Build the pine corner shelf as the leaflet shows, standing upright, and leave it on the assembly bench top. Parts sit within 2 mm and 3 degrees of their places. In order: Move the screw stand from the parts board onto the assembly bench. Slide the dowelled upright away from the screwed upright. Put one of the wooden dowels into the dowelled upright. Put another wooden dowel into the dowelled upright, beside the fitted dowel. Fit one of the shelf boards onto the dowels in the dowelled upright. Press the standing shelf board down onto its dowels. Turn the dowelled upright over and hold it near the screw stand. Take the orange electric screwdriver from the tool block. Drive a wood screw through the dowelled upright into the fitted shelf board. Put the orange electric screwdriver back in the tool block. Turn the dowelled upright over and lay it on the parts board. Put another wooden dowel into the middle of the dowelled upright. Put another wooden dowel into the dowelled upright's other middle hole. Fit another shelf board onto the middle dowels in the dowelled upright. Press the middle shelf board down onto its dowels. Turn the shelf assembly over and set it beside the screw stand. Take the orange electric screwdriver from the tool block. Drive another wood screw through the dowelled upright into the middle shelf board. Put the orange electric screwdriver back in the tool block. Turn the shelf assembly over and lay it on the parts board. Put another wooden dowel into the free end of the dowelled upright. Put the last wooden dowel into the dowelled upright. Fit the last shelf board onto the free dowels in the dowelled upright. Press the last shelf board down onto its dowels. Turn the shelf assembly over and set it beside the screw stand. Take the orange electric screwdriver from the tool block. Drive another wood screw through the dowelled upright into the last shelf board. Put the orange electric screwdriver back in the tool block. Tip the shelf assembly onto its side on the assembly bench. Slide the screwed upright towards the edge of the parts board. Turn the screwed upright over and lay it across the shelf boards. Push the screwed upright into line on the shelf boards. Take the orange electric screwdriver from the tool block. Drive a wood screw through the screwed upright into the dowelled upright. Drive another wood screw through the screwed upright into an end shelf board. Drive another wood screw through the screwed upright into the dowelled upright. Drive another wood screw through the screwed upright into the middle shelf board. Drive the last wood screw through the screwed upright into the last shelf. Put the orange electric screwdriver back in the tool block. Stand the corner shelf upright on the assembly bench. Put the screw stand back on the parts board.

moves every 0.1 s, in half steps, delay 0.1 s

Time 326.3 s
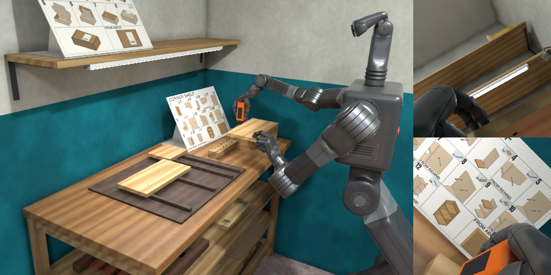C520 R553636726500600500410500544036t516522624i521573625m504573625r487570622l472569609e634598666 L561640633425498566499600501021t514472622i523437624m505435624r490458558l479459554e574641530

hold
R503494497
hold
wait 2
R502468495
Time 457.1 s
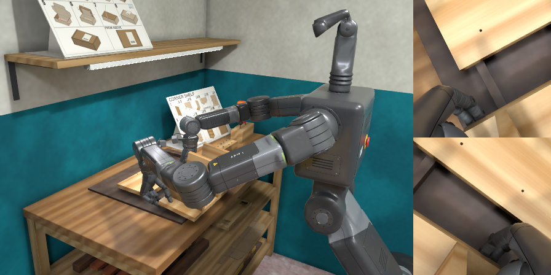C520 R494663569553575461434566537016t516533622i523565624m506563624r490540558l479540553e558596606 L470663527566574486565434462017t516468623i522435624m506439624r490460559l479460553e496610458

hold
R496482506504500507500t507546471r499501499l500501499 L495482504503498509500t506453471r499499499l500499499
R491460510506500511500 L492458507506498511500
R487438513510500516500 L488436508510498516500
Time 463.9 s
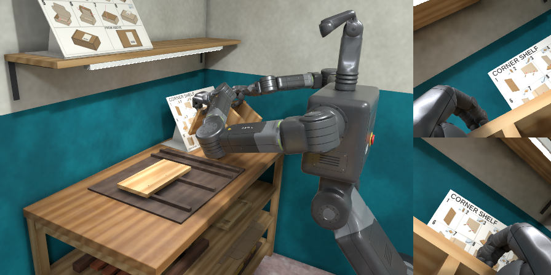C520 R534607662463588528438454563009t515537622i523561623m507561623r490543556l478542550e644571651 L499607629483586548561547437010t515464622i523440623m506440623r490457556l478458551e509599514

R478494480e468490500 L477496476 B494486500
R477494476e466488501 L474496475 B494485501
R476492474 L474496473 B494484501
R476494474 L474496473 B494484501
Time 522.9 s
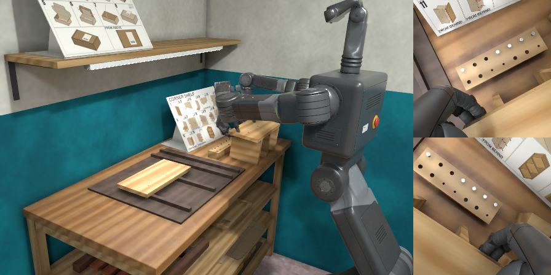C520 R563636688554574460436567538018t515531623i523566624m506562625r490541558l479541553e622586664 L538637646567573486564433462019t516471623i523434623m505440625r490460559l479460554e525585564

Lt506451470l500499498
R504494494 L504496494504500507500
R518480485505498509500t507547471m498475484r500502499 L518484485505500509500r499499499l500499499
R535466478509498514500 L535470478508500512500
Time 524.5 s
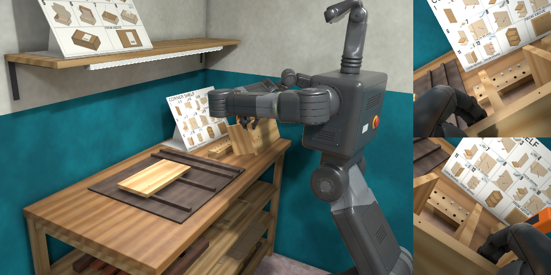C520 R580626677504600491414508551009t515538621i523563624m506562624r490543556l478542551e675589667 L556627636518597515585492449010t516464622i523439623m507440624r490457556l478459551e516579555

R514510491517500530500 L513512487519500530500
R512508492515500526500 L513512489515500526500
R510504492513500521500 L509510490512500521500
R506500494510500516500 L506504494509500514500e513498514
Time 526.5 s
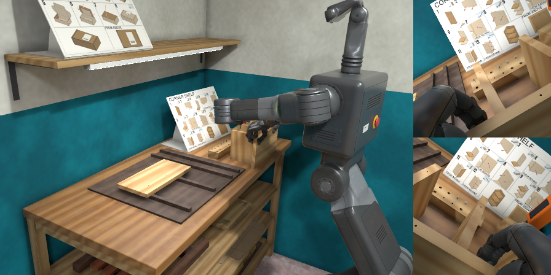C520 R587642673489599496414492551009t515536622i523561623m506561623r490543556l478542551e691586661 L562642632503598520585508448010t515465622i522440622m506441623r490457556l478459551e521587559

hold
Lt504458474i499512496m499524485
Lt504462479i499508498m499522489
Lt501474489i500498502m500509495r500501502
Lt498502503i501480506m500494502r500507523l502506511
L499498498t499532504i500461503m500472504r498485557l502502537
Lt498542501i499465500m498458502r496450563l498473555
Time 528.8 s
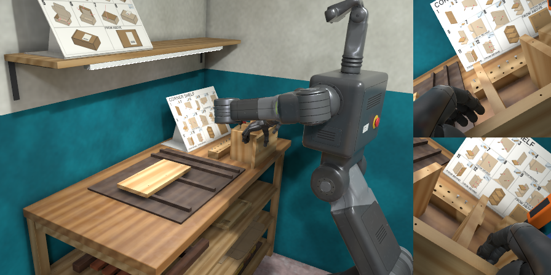C520 R587642674490599496414493551016t515533622i523564624m506564624r490543556l478542551e691586661 L562642632504598520585507448066t515494625i521411625m504415625r488414622l473408608e521587559

Rm500510501r500498506l501498505 Lt500490500i500512500m500510500r500511500l500513500
Rt500493501i500506501m500504501r500499504l501499504 Lt500491500i500505500m500505500r500505500l500504500
Rt500497501i500500501r500499507l501498504 Lt500498500i500505500m500503500r500504500l500503500
Rm500499501l500499505 Lt500497500i500503500
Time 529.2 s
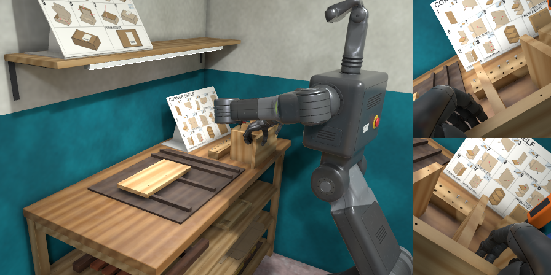C520 R587642674490599495414493551038t515521624i524575625m506574625r490541561l479540555e691586661 L562642632504598520585508448043t515482625i521424625m504426625r488425622l473421609e521587559

Rr500499504 Lt500497499
Lt501483497i500508499m500505499
Lt500496499i500502500m500501500
Lt500502500i500499500m500499500
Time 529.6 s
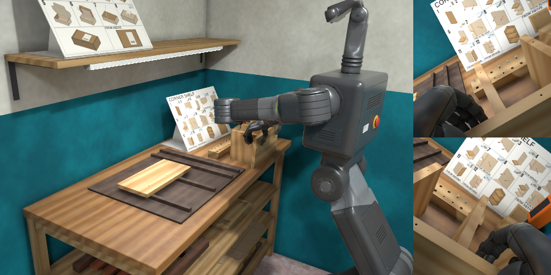C520 R587642673490599495414493551038t515520624i523573625m506573625r490540566l478539559e691586661 L562642632504598520585508448029t516474623i521430625m504429625r488426622l473424609e521587559

Lt499508501
hold
L501494497
L501478497e500482506
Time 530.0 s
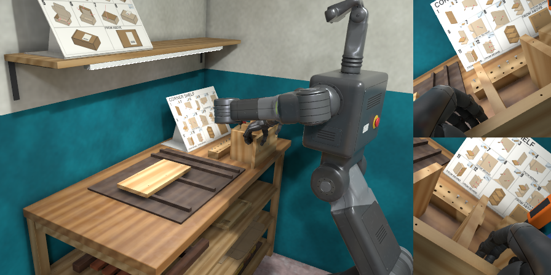C520 R587642673490599495414493551038t515520624i523573625m506573625r490540566l478539560e691586661 L562642632504598520585508448038t515479624i521427625m504427625r488426622l473424609e521587559

L499458498
L493434498497500499500
R499494498 L481422500495502498500
R499478498 L448428503492502494500
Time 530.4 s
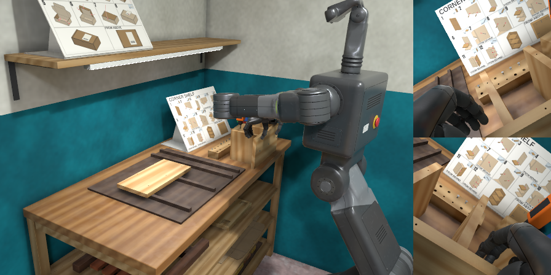C520 R587642674490599495414493551038t515520624i523573625m506573625r490540566l478539560e691586661 L561632632504598519585506448038t515480624i521427625m504427625r488426622l473424609e520582559

R499456496 L416446508487504494500e464458464
R496432495499502498500 L391466510487504492500e461466454
R487418492499502496500 L388482511487506492500e469480458
R463418479496502493500 L388496511487506494500e474488462
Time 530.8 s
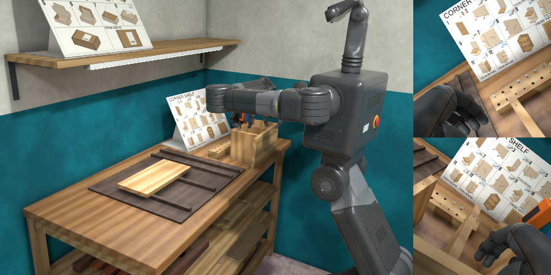C520 R586632673490599495415494552038t515520624i523573625m506573625r490540566l478539560e691584661 L544623634509599510584498446038t515480624i521427625m504427625r488426622l473424609e513574552

R439422464495504491500 L386500512489504493500
R421438453494506489500 L386504512487504494500
R412450448494506489500 L388506511487504494500
R407458445494506489500 L394506511489504493500
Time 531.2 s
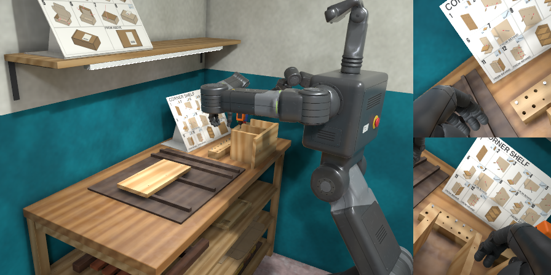C520 R573618666496600491416501555038t515520624i523573625m506573625r490540566l478539560e675589666 L520623636515599500581488443038t515480624i521427625m504427625r488426622l473424609e509573546

R407464443496506489500 L403504508490504495500
R408468443497506491500e364494498 L424500505492504496500
R409472445495506491500e372484489 L444496502495502498500
R412472446495504491500 L468496500
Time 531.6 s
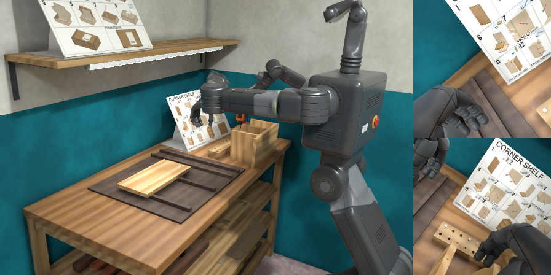C520 R554611655503599488419510558038t515520624i523573625m506573625r490540566l478539560e645591668 L501624638519598492579480442038t515480624i521427625m504427625r488426622l473424609e510573547

R419476449495504491500
R437478458498504494500
R454480469499504496500
R478488484499502498500
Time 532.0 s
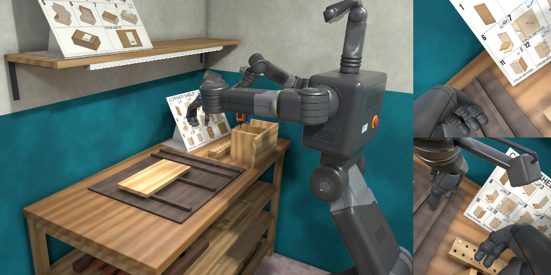C520 R538606645509598485422517560038t515520624i523573625m506573625r490540566l478539560e623587664 L498624638519598492579479442038t515480624i521427625m504427625r488426622l473424609e510573548

R492494494
R502498499
hold
hold
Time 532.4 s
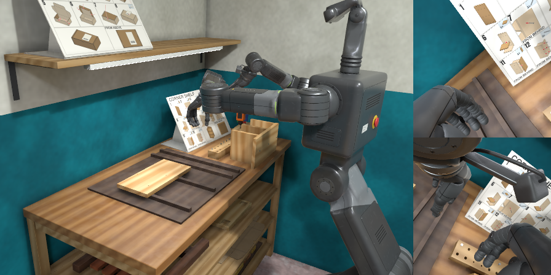C520 R536605644509598484422517560038t515520624i523573625m506573625r490540566l478539560e618586662 L499624638519598492579480443038t515480624i521427625m504427625r488426622l473424609e510573548

hold
R502500499
hold
R502500499
hold
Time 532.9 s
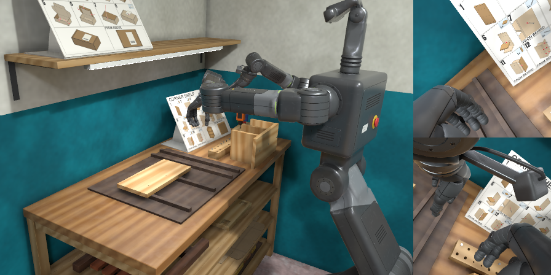C520 R536606644509598484422517560038t515520624i523573625m506573625r490540566l478539560e619586662 L499624638519598492579480443038t515480624i521427625m504427625r488426622l473424609e510573548

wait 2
B500504502
B502514507
B503529515
B504543522
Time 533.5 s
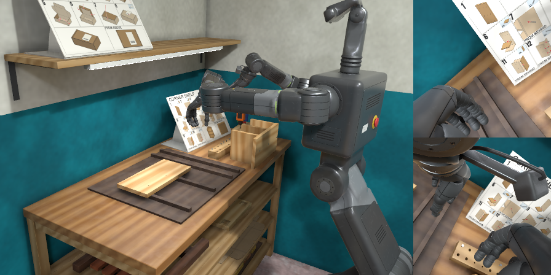C520 R535606643509598484422517560038t515520624i523573625m506573625r490540566l478539560e616586661 L497624637519598492580480443038t515480624i521427625m504427625r488427622l473424609e509573546

B505552526
R494496489 B506555528
B505550526
B504541521
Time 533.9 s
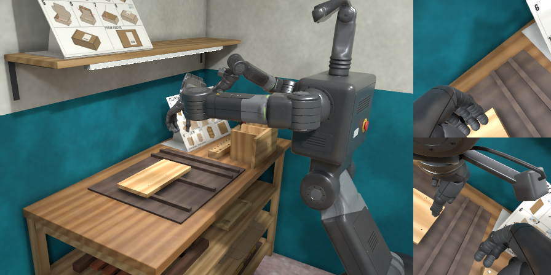C520 R511606620511598485417517554038t515520624i523573625m506573625r490540566l478539560e592586645 L474624612520598494584480449038t515480624i521427625m504427625r488426622l473424609e494573523

B503529514
B501514507
hold
hold
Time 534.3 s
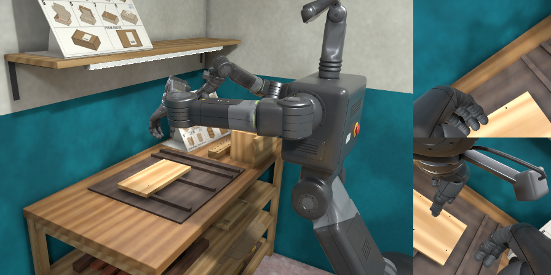C520 R499606606512598486415517550038t515520624i523573625m506573625r490540566l478539560e580586636 L462624596520598495586480453038t515480624i521427625m504427625r488426622l473424609e486572509

hold
hold
hold
hold
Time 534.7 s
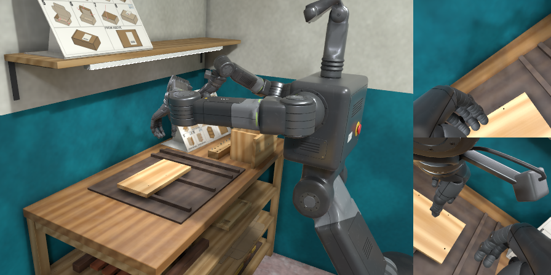C520 R500606608511598485415517550038t515520624i523573625m506573625r490540566l478539560e579586636 L464624597520598494586480453038t515480624i521427625m504427625r488426622l473424609e486573509

hold
hold
hold
hold
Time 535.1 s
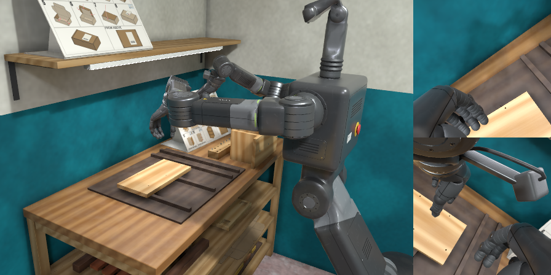C520 R500606607511598485415517550038t515520624i523573625m506573625r490540566l478539560e579586635 L463624597520598494586480453038t515480624i521427625m504427625r488426622l473424609e486573508

R501500497 L501500497
R501510497e494526494 L501512497e503538503
R501528497e490552491 L501528497e504572505
R501546497e488570489 L501546497e504592507
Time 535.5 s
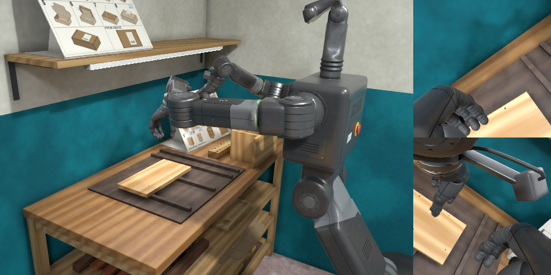C520 R500607607511598485415517550038t515520624i523573625m506573625r490540566l478539560e579588635 L463625597520598495586480453038t515480624i521427625m504427625r488426622l473424609e486575509

R499554498e490576489 L502554499e505594509
R499550498e490570491 L502552499e505586509
R501542497e490558495 L501542497500500500500e503572508
R502538499500500500500e490556497 L501538497e501568508
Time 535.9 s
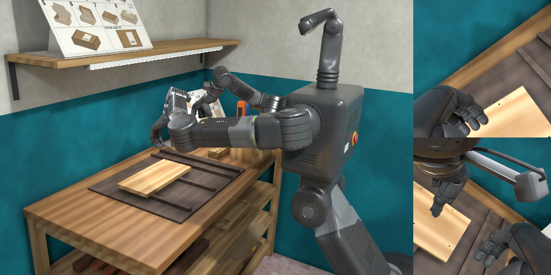C520 R499618607511598485415517550038t515520624i523573625m506573625r490540566l478539560e577603633 L463636597520598494586479453038t515480624i521427625m504427625r488426622l473424609e487594510

R502540499e488558496 L501542497e501568508
R501540497e488558496 L502540499e501568508
R501536497e486556496 L502536499e501568510
R501532497e484556495 L502530499e502570512
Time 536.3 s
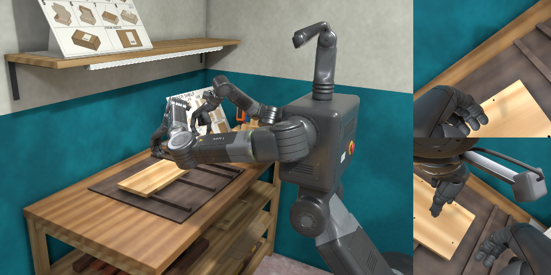C520 R500627607511598485415517550038t515520624i523573625m506573625r490540566l478539560e575616632 L463645597520598494586479453038t515480624i521427625m504427625r488426622l473424609e487609511

R503520497e479552494 L503520497e503566514
Re485530493 L501504497e506542513
R502500499 Le500496500
hold
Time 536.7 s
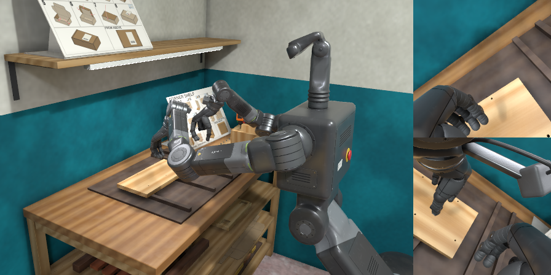C520 R500630607511598485415517550038t515520624i523573625m506573625r490540566l478539560e573623632 L463646596519598495586481453038t515480624i521427625m504427625r488427622l473424609e488619513

L499514498
hold
hold
L477502500497502499500
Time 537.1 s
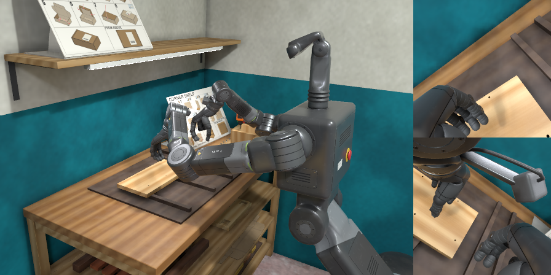C520 R500631607511598485415517550038t515520624i523573625m506573625r490540566l478539560e573623632 L463650597520598494586479453038t515480624i521427625m504427625r488427622l473424609e488618512

L448508501494504496500
L429510503492504494500
L425512504492504494500
L432510504492504496500
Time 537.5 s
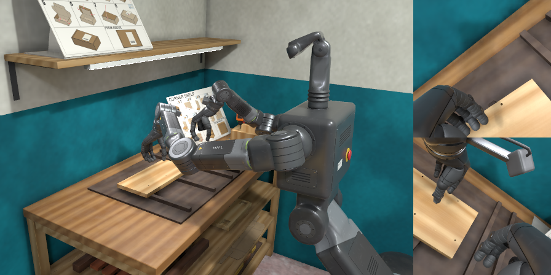C520 R500631607511598485415517550038t515520624i523573625m506573625r490540566l478539560e573623632 L452652597523597489584474452038t515480624i521427625m504427625r488427622l473424609e488614516

L448508503495504498500
L473502501497502499500
hold
hold
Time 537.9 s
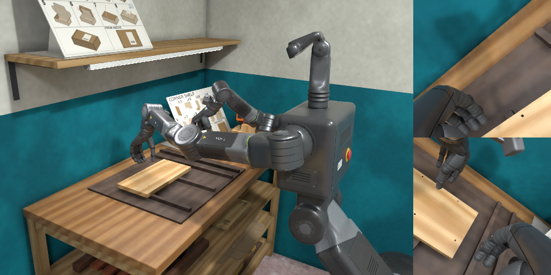C520 R500631607511598485415517550038t515520624i523573625m506573625r490540566l478539560e573623632 L443653598526595485582470451038t515480624i521427625m504427625r488427622l473424609e492606526

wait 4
L504498499
hold
hold
hold
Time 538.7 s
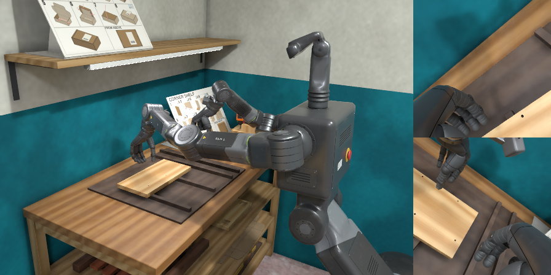C520 R500631607511598485415517550038t515520624i523573625m506573625r490540566l478539560e573623632 L443653598525596485582471451038t515480624i521427625m504427625r488427622l473424609e492606526

L501522497
L501542496
L508550493498500501500
L519538487
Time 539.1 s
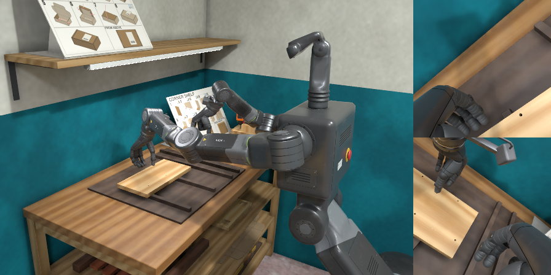C520 R500631607511598485415517550038t515520624i523573625m506573625r490540566l478539560e573623632 L443659598525596485582471451038t515480624i521427625m504427625r488427622l473424609e492608526

L530522477
L538508464
L545500459e477540434
L547498458i501501500e481532439
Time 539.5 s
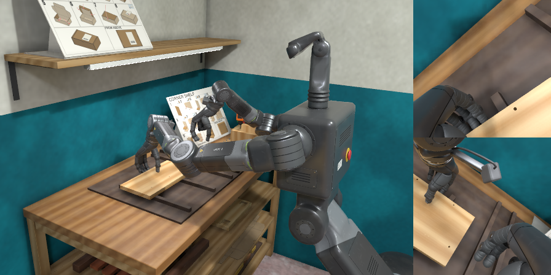C520 R500631607511598485415517550038t515520624i523573625m506573625r490540566l478539560e573623632 L449663592524596485583471452039t515480624i521426625m504426625r488426622l473424609e490617517

L547498458m499502500e486528446
L545498459
L543498460i500501500
L543498460
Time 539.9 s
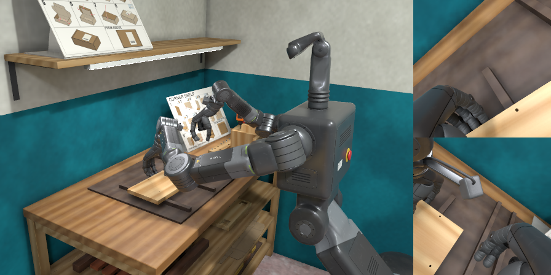C520 R500631607511598485415517550038t515520624i523573625m506573625r490540566l478539560e573623632 L459663584524596485583471452039t515480624i522426625m503426625r488426622l473424609e486624505

L546498461
L544498462
L544498462m501502500
L543498460
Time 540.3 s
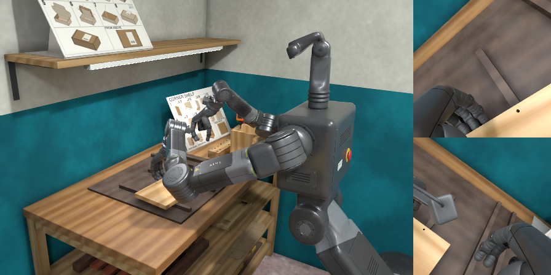C520 R500631607511598485415517550038t515520624i523573625m506573625r490540566l478539560e573623632 L468663576524596485583471452039t515480624i521427625m503426625r488426622l473424609e486628496

L539498466
L531500473
L520500485
L508498493
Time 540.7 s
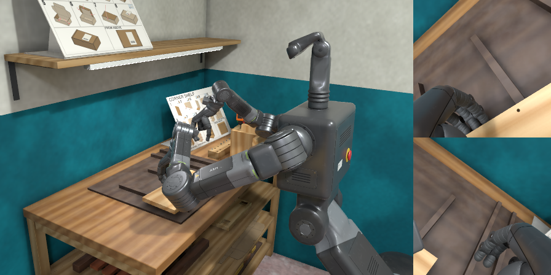C520 R500631607511598485415517550038t515520624i523573625m506573625r490540566l478539560e573623632 L475663569525596485583471451038t515480624i521427625m504427626r488426622l473424609e486632489

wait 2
Lm500501499
hold
L500498500
Lm500499500
L500498500
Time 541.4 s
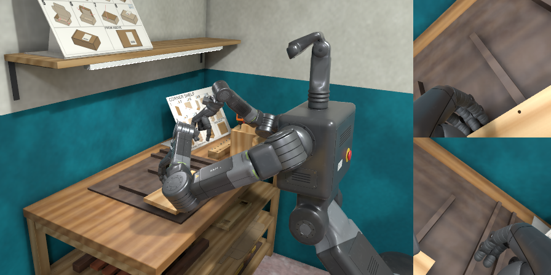C520 R500631607511598485415517550038t515520624i523573625m506573625r490540566l478539560e573623632 L475663569525596485582471452038t515480624i521427625m504428625r488426622l473424609e486632489

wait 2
L500496500
R502486499e499496490 L502484499e510496503
R502466499e497486480 L502466499501500502500e522492507
R501450497501500502500e496472476 L502452499e529486511
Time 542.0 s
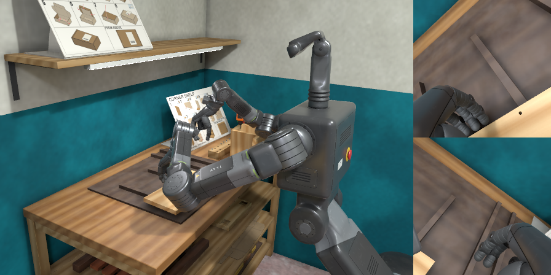C520 R500629607512598485415518550038t515520624i523573625m506573625r490540566l478539560e573623631 L475661569525596485582471452038t515480624i521427625m504427625r488426622l473424609e487632489

R503450497e497470478 L504452499e530484515
R502456499e499472477 L502458499e530484515
R500470500e500478477 L502470499e532486512
Re499494479 Le527500512
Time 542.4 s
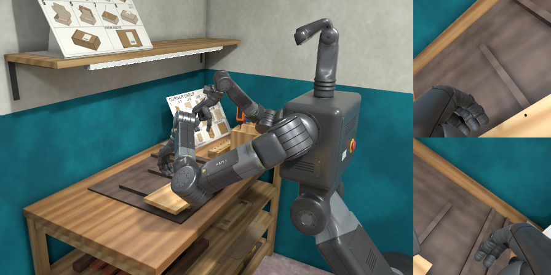C520 R500619607511598485415517550038t515520624i523573625m506573625r490540566l478539560e572617626 L475652569524596485583471451038t515480624i521427625m504427625r488426622l473424609e493628492

L501498497500500500500
hold
L500496500
hold
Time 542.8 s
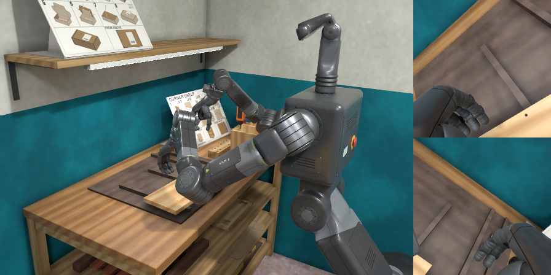C520 R499619607511598485415517550038t515520624i523573625m506573625r490540566l478539560e572616624 L475651569525596485583471451038t515480624i521427625m504427625r488426622l473424609e496628493

hold
Lt500503501i500496501m500498501
Lt500512502i501486502m500491502r500510496l501505499
Lt500523501i501476501m501479502r501527479l504524491
R502498499 Lt500527498i502476499m502472500r502532458l507536473
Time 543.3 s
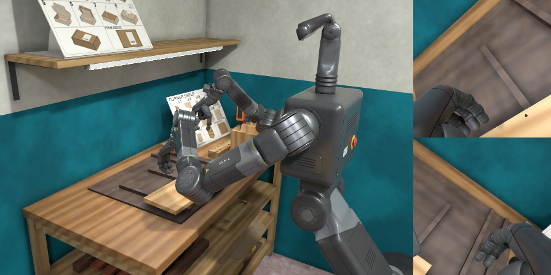C520 R499619607511598485415517550038t515520624i523573625m506573625r490540566l478539560e572616624 L475651570525596485583471451046t515484625i522422627m504424626r488429621l473425609e496628493

Lt501521497i502481497m502476498r503522454l505530457
Lr501507466l502514462
Ll500502480
Lt500501500i500498499
